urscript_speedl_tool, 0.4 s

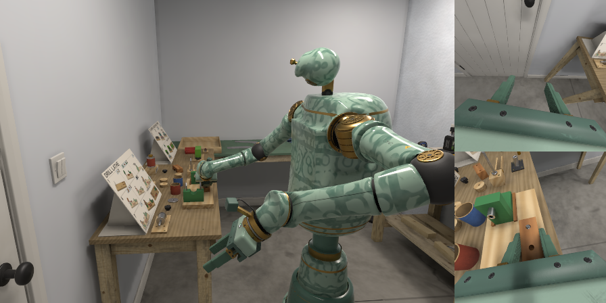R -118 568 1537, -5 64 77, 100 -1 7, 35. L -38 416 621, -76 64 11, 14 0 99, 61. Base. Camera 619, 0 24 97, 100 1 0

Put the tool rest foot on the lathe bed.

speedl(in_tool([-0.013, 0.000, 0.012, 0.00, 0.00, 0.00]), a=5) # right
rq_move(196) # right
speedl(in_tool([0.000, 0.000, 0.000, 0.00, 0.00, 0.00]), a=5) # left
rq_move(113) # left
set_base([0.000, 0.000, 0.000])
